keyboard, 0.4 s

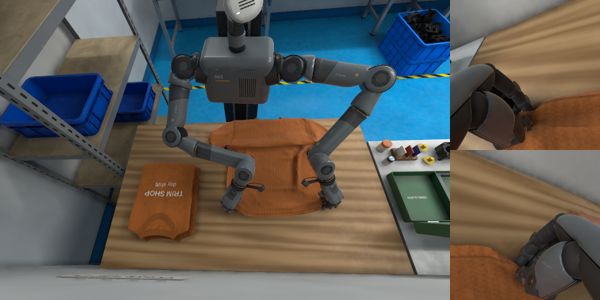R -35 941 221, 1 100 0, -66 0 -75, 0, tips 18 44 120, 25 60 125, 6 57 123, -13 54 121. L 369 941 235, -1 100 1, -63 -1 78, 0, tips 18 -47 119, 25 -60 124, 6 -58 124, -13 -55 121. Base. Camera 957, -7 87 48, 100 8 0

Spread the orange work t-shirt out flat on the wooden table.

R> d1 r1 w1 thumb 0 1 -1 index 0 -1 -1 middle 0 -1 0 L> a1 w1 thumb 0 -1 -1 index 0 3 -1 ring 0 1 0
